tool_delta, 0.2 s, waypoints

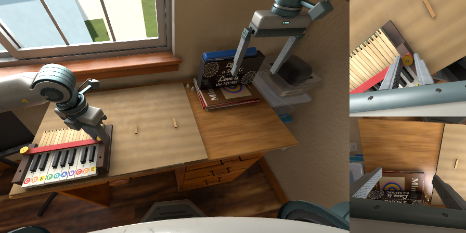R 269 295 421, 0 100 0, -100 0 -8, 128. L -280 484 270, -1 100 0, 96 1 -28, 32. Base. Camera 576, 0 79 61, 100 0 0

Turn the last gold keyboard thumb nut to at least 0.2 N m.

R500500500500500500500 L500500500500499425500 B500500500
